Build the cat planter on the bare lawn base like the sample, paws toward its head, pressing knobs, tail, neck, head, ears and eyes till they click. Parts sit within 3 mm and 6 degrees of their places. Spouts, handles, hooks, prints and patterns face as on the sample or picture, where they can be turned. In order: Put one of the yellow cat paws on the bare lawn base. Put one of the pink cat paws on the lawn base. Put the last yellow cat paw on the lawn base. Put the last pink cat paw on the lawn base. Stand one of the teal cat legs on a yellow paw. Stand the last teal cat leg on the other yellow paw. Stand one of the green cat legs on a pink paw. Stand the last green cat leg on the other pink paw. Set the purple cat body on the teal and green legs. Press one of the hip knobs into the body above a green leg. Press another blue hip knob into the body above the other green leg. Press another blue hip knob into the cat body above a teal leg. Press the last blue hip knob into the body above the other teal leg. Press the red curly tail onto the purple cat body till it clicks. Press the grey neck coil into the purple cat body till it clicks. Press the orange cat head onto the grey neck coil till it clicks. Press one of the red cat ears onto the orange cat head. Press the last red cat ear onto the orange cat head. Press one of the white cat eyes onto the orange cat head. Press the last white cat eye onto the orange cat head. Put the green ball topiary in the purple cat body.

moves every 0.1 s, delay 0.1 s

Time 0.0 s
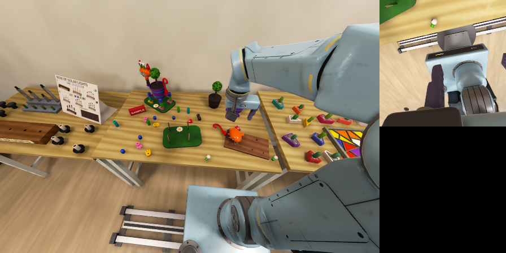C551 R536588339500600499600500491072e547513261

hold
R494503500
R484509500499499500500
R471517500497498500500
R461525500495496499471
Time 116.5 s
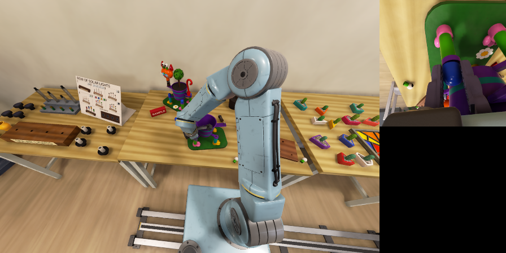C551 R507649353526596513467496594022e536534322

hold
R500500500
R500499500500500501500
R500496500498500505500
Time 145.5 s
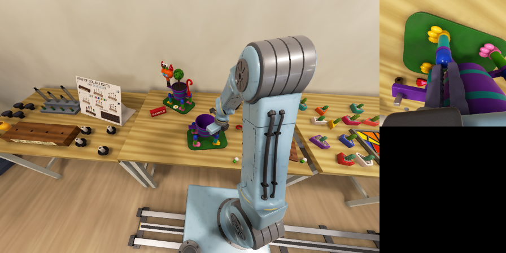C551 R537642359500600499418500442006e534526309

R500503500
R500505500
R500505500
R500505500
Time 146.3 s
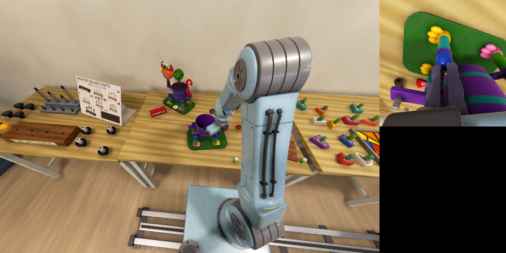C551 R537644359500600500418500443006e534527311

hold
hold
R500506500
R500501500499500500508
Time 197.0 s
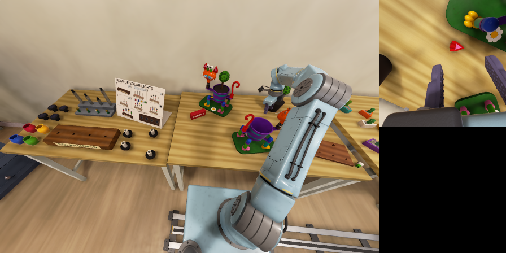C551 R620632397515597482421501439052e592555331

R500528501495517492500
R500528500495516492500
R499533500495515492500
R498536500496513493500e498527516
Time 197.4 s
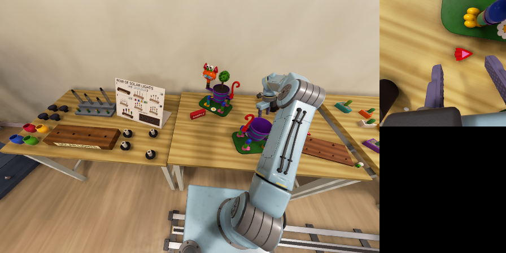C551 R620644397520593469409506460052e589565340

R498533499498508495500
R498525499499503498500
R498513499
R500504500500500500500
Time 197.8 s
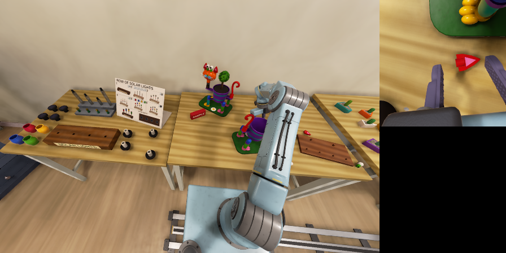C551 R619658397522590463405512472052e588574346

hold
R500500500
hold
hold
R495506501
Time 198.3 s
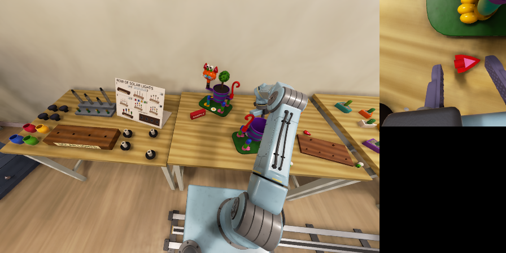C551 R619659397522590463405512472052e588575346

R491513501500500501500
R493518501500500502500
R498518500
R498515499
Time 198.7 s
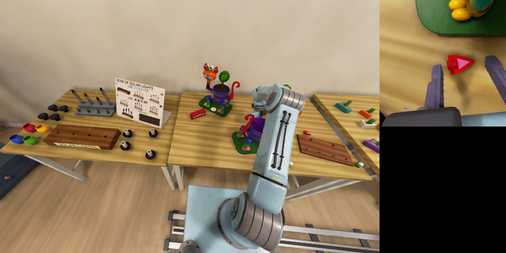C551 R617664397521590462405511472052e588577347

R497510499
R498505500
hold
hold
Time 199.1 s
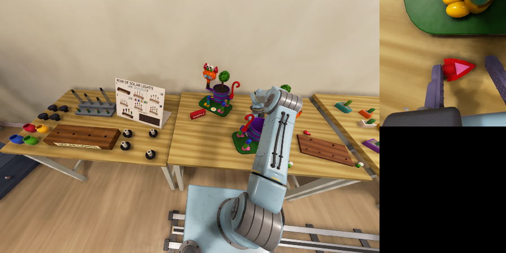C551 R616669397521590462405510472052e588580348

R500499500500500500483
hold
hold
hold
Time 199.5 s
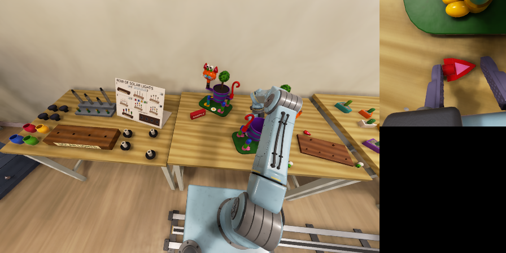C551 R616668397521590463405510472041e588580348

hold
hold
R500489500500500500490
R500476500
R499461500e498479491
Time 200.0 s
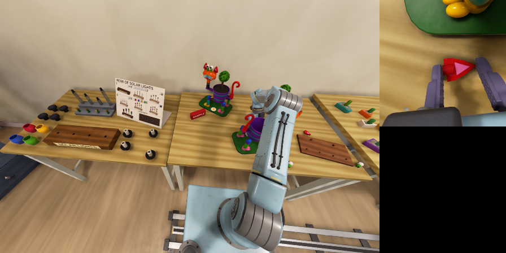C551 R616667396521590462405510472041e588578348

R500452500
R500446499
R500445499
R500448500499500500500
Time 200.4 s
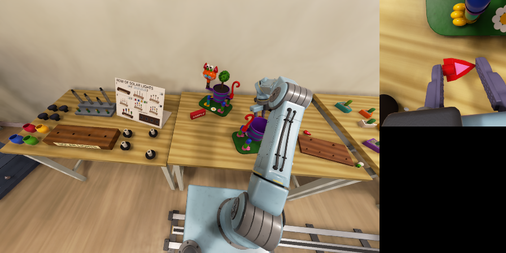C551 R616647397521590463405510472040e586567343

R500452500
R499463500
R500475500e499493496
R500488500
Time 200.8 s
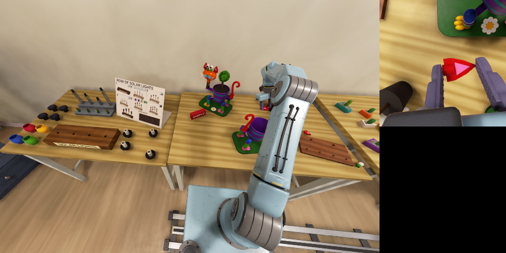C551 R616626397521590462405510472040e582560340

hold
hold
hold
hold
hold
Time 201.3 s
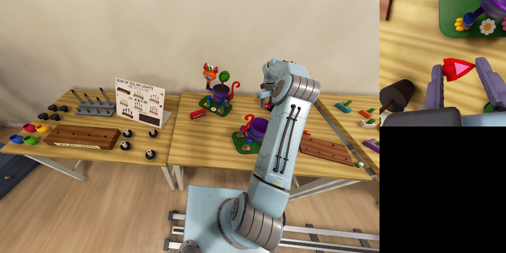C551 R616623397521590462405510472040e582559339

B500496500
B500489500
B501481500
R501500500 B501474500
B500467500
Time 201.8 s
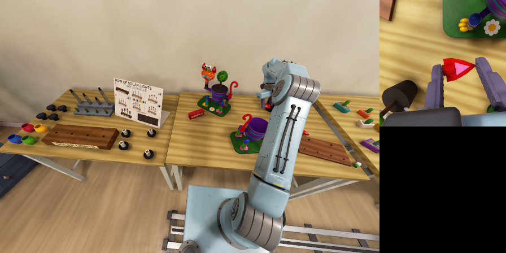C551 R616623397521590462405510472040e582559340

B500460500
B500454499
B501449499
B501444500
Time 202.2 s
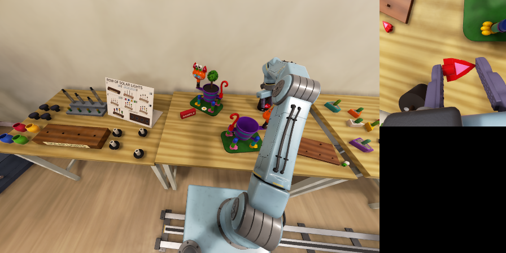C551 R616623396521590462405510472040e582559339

B500440500
B501437500
B501434500
B500433500
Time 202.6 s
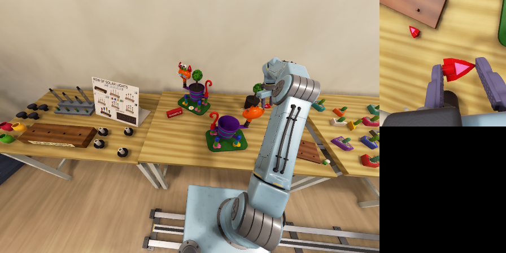C551 R616623397521590462405510472040e582559340

B501432499
B501432499
B501431500
B501433500
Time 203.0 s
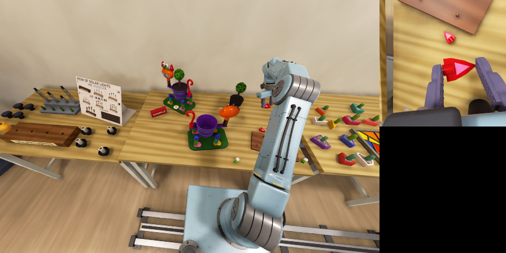C551 R616624396521590462405510472040e582559339

B500437500
B501440499
B501444499
B500448500
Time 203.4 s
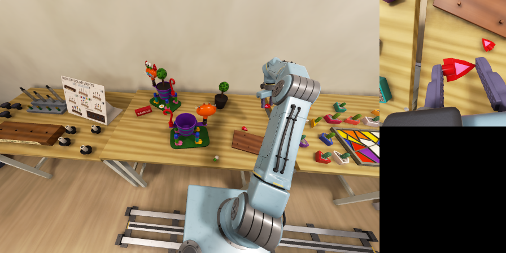C551 R616623397521590462405510472040e582559340

B501454500
B501460500
B500467500
B500472500
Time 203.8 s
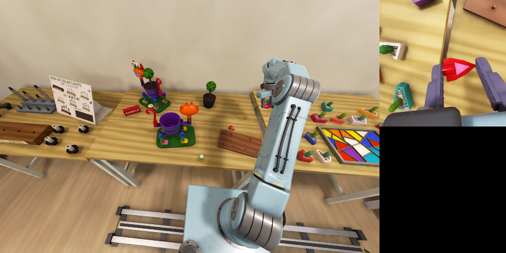C551 R616624396521590462405510472040e584559339

B501480500
B501488500
B500495500
hold
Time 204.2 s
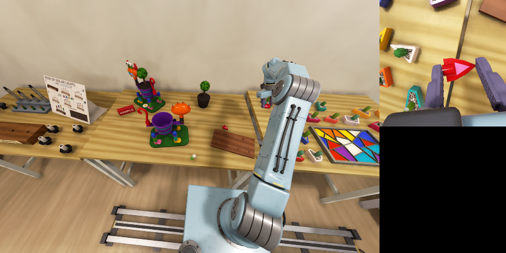C551 R616624396521590462405510472040e582559339

hold
hold
hold
R491502500499495502500
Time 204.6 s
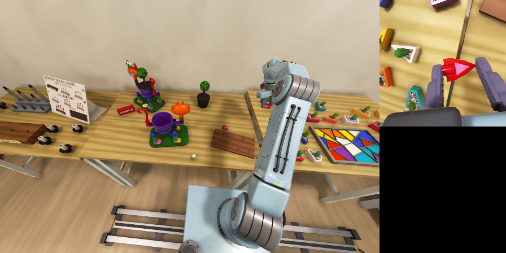C551 R616623397521590462405510472040e582559340

R483505501497490505500
R481505501497486507500
R483506501497484509500
R485505501498484510500
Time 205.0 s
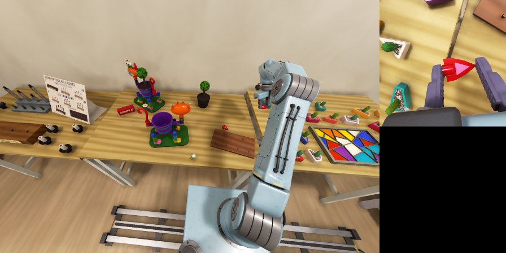C551 R610625397520590462409503459040e580558339

R486505502498484510500
R487505501498483509500
R487505500499483509500
R487505500499484509500
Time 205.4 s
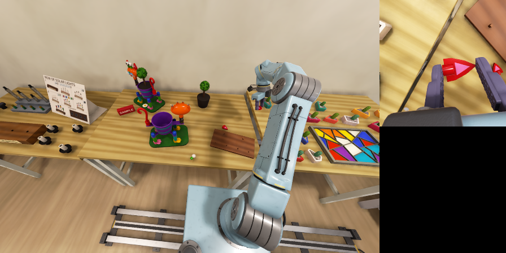C551 R604627397516592464423489437040e580557339

R487504501499484509500
R486505502499483509500
R487505501499483509500e506500497
R487505501500483509500
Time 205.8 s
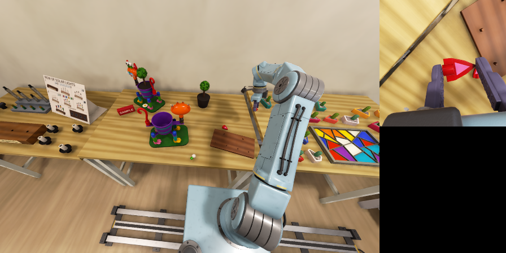C551 R598629397513593466443479421040e581556338

R487505501500484510500
R486505501500483509500
R487505501500483509500
R486504501501483509500
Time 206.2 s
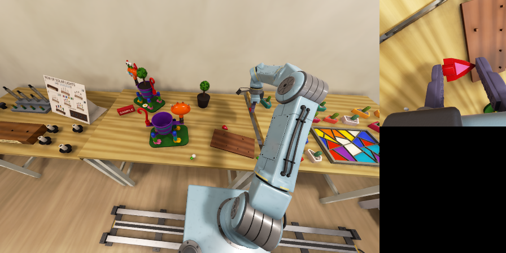C551 R592631398508595469469473409040e583556337

R487505500501484508500
R487505501501483508500
R486505501501483509500
R486505501501483509500
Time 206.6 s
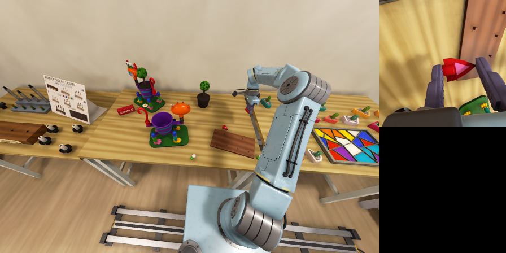C551 R586633398503596472497472404040e584556336

R486505501501483508500e506503499
R486505501502483508500
R486505501502483508500
R486505501502483508500
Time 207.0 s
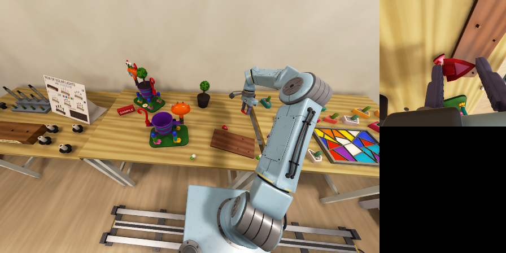C551 R580636398498596474525475406040e586557336

R486505501502483508500
R486505500503483508500
R485505501503482508500
R486505501503483508500
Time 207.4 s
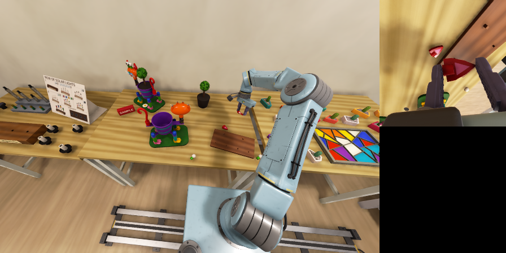C551 R574638399492597476552483416040e588558336

R486505501503483508500e508506500
R486505501504483508500
R486505501504484508500
R484505501504483508500
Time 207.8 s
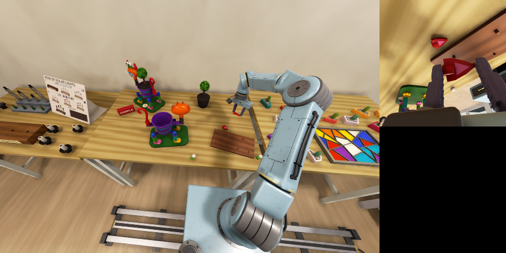C551 R568640399487597478573495432040e591560336

R485505501505483507500
R486505501505483507500
R485505501505483507500
R485506501505483507500
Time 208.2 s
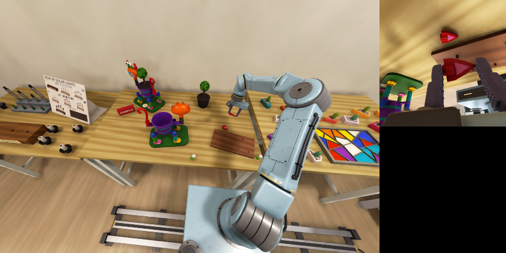C551 R561642400481596481588508453040e592562336

R485505501505483507500e508511502
R485505501506484507500e508510501
R484505501506484507500e506509502
R484505500506484507500
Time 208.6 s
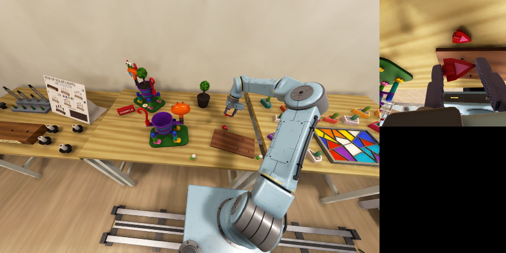C551 R554644400475595483595521478040e595566337

R485506501507483507500
R485505501507483507500
R485505501507484507500
R484505501507484507500
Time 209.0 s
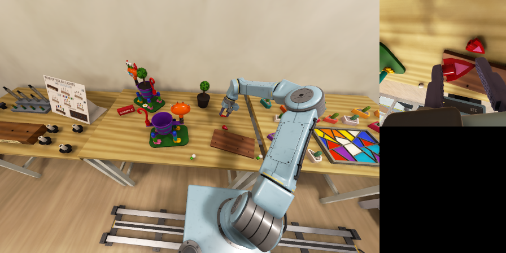C551 R548646400469594486595532505040e597570339

R484505501508484506500
R483505501508484506500
R484505501508484506500
R484506501508484506500
